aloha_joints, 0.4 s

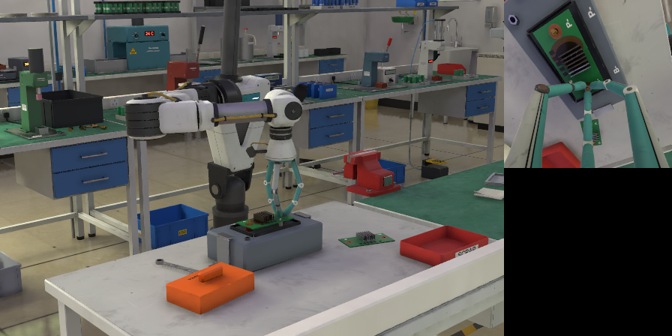R joints 103 63 -94 123 -85 91 125, 403 -210 109, 0 1 -100, -42 91 1, 10, tips 0 -11 199, 9 6 200, -10 5 199. Torso joints 280. Base. Camera 1605 -1598 671, -67 71 -23, 73 68 -1
[1.805, 1.101, -1.635, 2.141, -1.487, 1.586, 2.179, 0.05, 0.000, -0.011, 0.199, 0.009, 0.006, 0.200, -0.010, 0.005, 0.199, 0.280, 0.000, 0.000, 0.000]

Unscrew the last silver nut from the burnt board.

[1.793, 1.099, -1.619, 2.142, -1.493, 1.593, 1.124, 0.00, 0.000, -0.006, 0.198, 0.002, -0.001, 0.197, -0.003, 0.003, 0.197, 0.280, 0.000, 0.000, 0.000]
